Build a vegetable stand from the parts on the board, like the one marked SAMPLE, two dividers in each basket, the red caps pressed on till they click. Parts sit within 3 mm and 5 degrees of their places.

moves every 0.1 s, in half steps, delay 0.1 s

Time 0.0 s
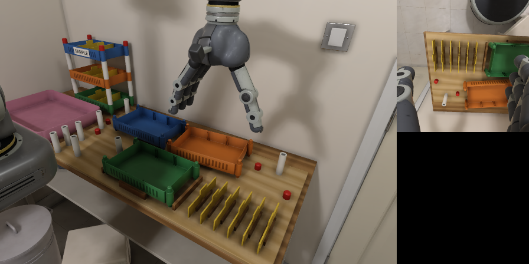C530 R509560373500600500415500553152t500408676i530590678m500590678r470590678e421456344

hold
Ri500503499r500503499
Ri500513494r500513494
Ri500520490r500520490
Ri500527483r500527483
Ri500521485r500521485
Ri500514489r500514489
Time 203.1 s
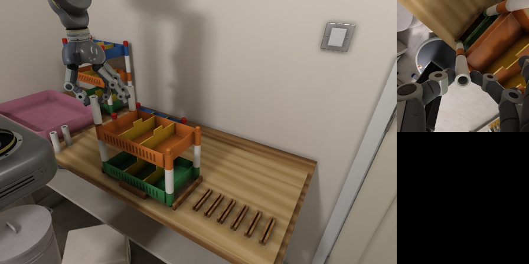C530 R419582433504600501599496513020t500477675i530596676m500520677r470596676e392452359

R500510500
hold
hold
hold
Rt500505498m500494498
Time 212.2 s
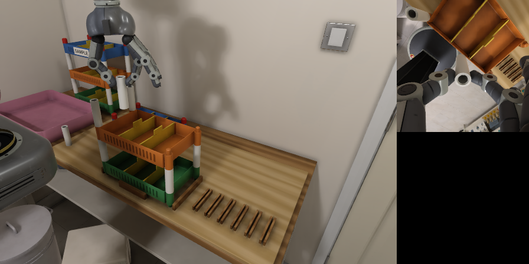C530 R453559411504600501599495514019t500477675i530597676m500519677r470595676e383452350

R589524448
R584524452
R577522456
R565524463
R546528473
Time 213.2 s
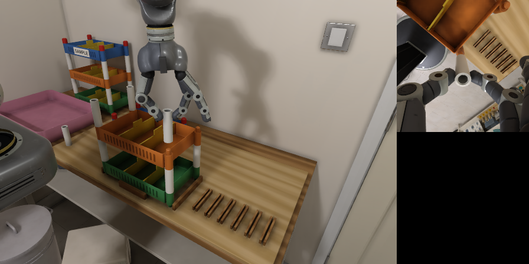C530 R481573395505600501599495514019t500477675i530597676m500519677r470595676e402452356

hold
R500504500
R498516501
R498528501502500501500
R498526501
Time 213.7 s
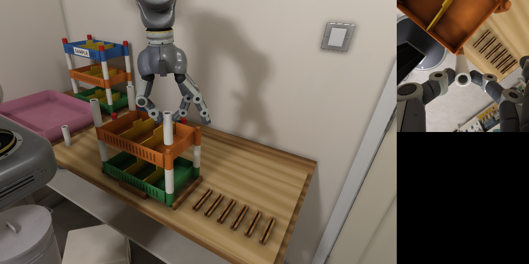C530 R480576395505600501599495514019t500477675i530597676m500519677r470595676e404452357

R499520498
R499514498
R500514500
R500516500
R500516500
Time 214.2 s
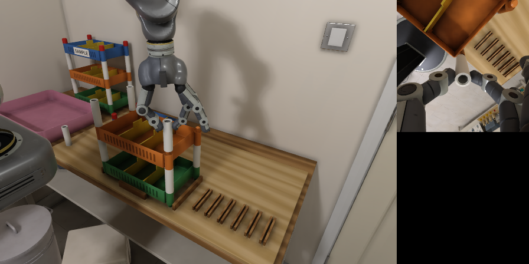C530 R481581394505600502599495514019t500477675i530597676m500519677r470595676e407452358

R500512500
R500508500
R500504500
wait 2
Rt500506498m500491497
Rt500502499m500497499
Rt500499500m500501500
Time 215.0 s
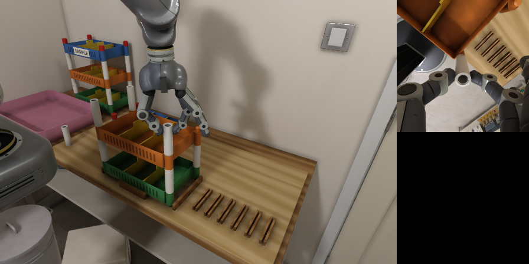C530 R481583394505600502599495514020t500477675i530597676m500520677r470595676e408453358

Rt500498500m500502500
Rt500497500m500503500
Rt500497500
Ri500502499m500502500r500502499
Ri500514492m500502500r500515492
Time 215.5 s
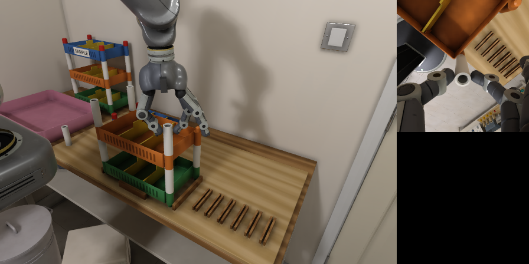C530 R480583394505600502599495514027t500473676i530597676m500523678r470595676e408453358

R500496500t500496500i500517490m500506500r500517491
R500482500t500496500i500516490r500516490
R498466501i500512491r500515489
R493446504i500509493r500513491
R486434510t500499500i500507494
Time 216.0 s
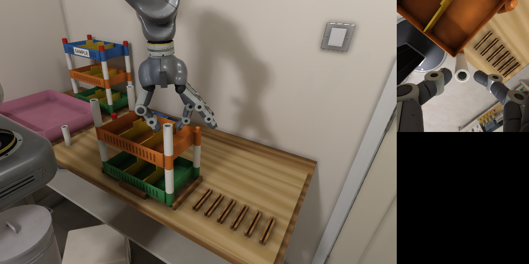C530 R480578395505600502599495514037t500469676i530618663m500529678r470617663e403452356

R472438520i500505495r500505496
R455452533
R438470546
R424486554
R418496558
